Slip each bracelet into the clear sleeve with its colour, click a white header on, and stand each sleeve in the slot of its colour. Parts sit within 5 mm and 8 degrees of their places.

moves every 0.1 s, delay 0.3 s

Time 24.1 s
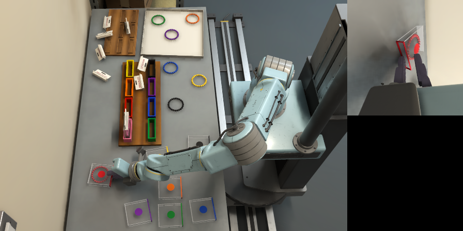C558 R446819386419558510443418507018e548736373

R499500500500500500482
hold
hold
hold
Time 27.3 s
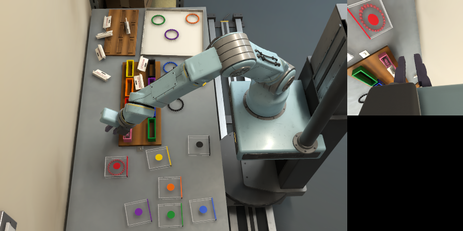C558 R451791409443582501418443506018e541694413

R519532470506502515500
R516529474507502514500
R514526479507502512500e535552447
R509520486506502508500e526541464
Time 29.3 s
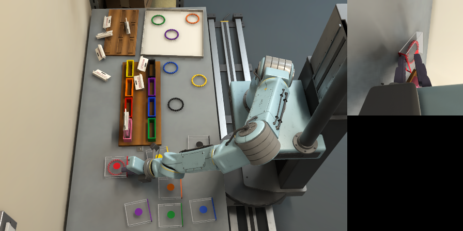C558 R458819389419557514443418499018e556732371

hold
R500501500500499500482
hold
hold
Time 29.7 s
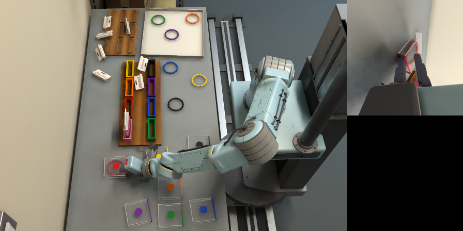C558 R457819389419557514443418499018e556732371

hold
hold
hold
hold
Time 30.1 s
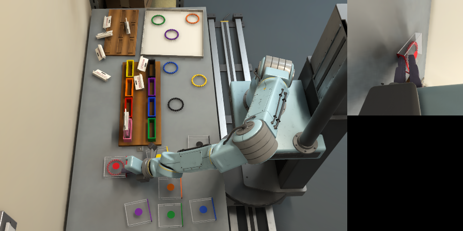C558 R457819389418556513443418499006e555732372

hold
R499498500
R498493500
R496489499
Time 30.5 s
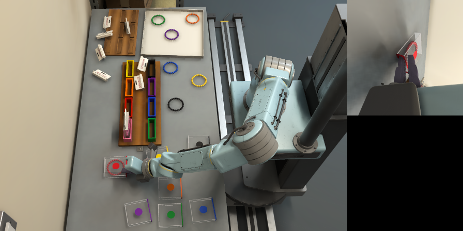C558 R457819389418555513444417499006e556732372

R494488499
R492487499
R491487499
R491488499
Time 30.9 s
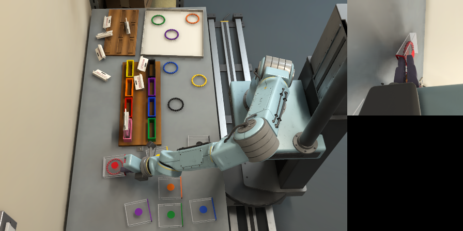C558 R455815389418556513443418498003e556729373

R493490500
R496494500500500499500
hold
hold
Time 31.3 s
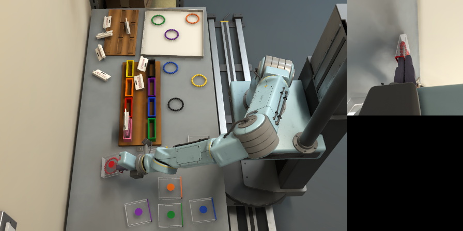C558 R452809389419556513443418498001e555727374

hold
R499491500
R498481502
R498472510499500496500
R499468520499500491500
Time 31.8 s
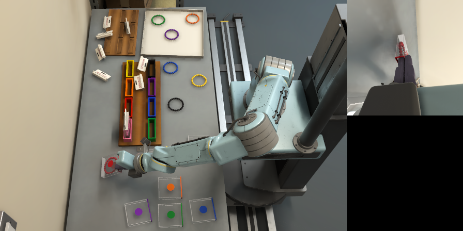C558 R451808389419557513442418498001e555725375

R499469535499500485500
R499475546498499481500
R498481553497499478500
R499484555497499476500e472465565
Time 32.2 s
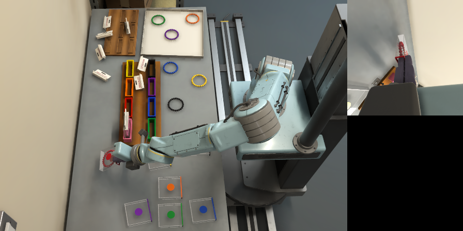C558 R451796395424564512435424499001e552709387

R500488555498498476500e473477558
R500492555497498476500e473486552
R499495556497499476500e471495546
R500498555497499476500e470503540
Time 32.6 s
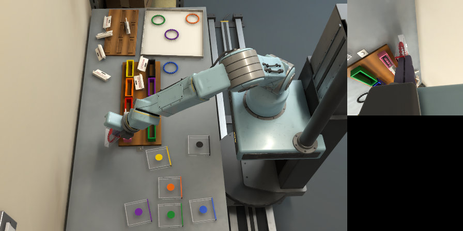C558 R451788418449586509414449500001e541693415

R501503552497498477500e469510534
R500508547497498480500e469515529
R500512531498499486500
R500513516499500492500
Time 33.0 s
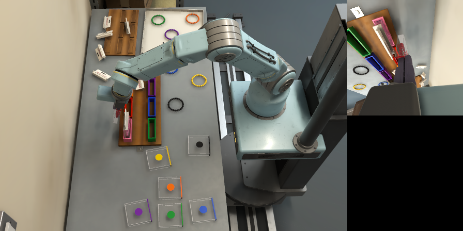C558 R451786442482598503402482500001e528694433

R501508506
R500503502
hold
hold
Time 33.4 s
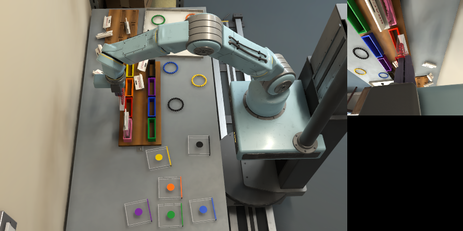C558 R451791454500600500400500499001e520698438

R505502494505500500500
R510503488509500499500
R511503485511499499500
R510503488510500499500
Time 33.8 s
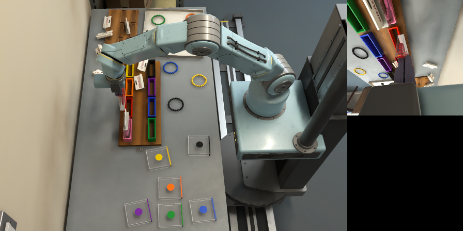C558 R451791454500600501400500499001e521698437

R506506493506500499500
R502510498
R500515501
R500517500
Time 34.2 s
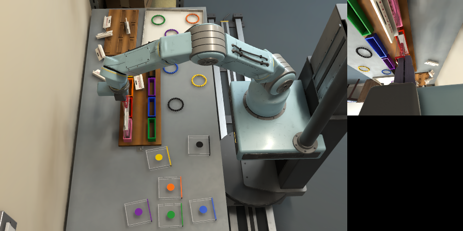C558 R456793448501599515400502498001e524699427

R500516499
R500512500
R500507500
hold
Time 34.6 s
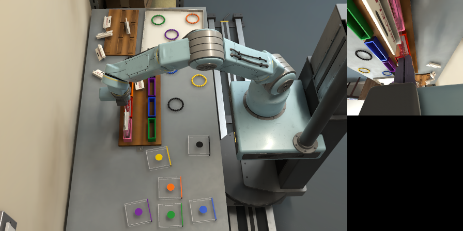C558 R456799448502599516400502498001e521702427

hold
R500503500501500500510
R500503500501500500507
R500503500500500500500
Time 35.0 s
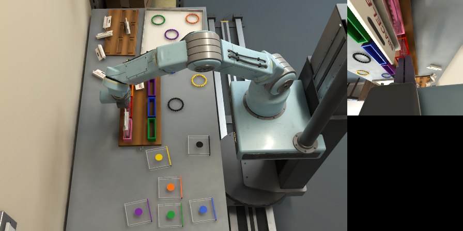C558 R456801448502599516400502498001e520703427

hold
R501497500
R501494500501500500500e504499496
R501489500e506497496
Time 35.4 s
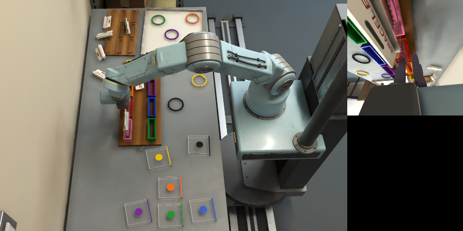C558 R456802448501599516400502498013e520703427

R500484499e507493500
R502479506499500500509e508488506
R505478514498499500500
R510485526497497500500
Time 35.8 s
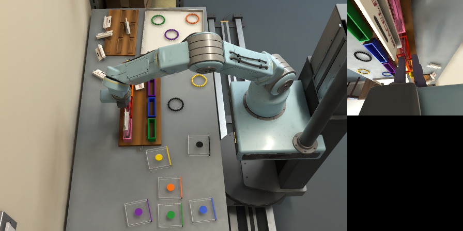C558 R456797448501598517400502498013e522702426

R514496537496496499500
R516505544495495499500
R517512546495495499500
R517517544495495499500
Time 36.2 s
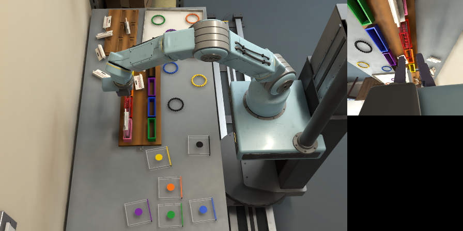C558 R460791458501599513400502494022e526695434

R516521542495496499500e492502531
R515523538495496500500e490505529
R513525533496497500500e489507528
R509523523497498500500
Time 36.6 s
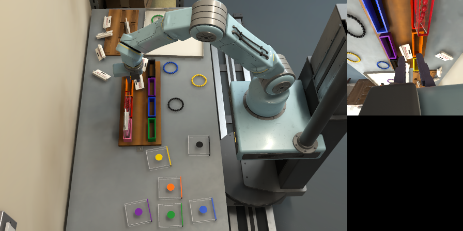C558 R468798478502600505401503487022e523693449

R505519513
R502511505500499500500
R500505502
hold
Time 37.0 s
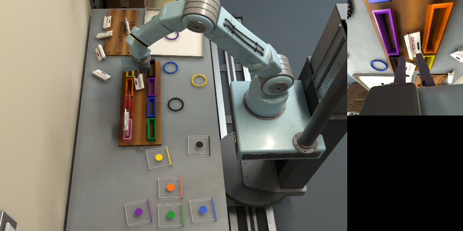C558 R472808488502600501401502483022e519696459

hold
hold
R498506499500501499500
R497511498
R497513498500501499500
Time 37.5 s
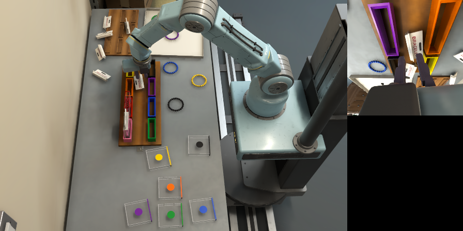C558 R472809488502600501402502483022e519697460

R499512499
R500511500
R500509500
R500505500
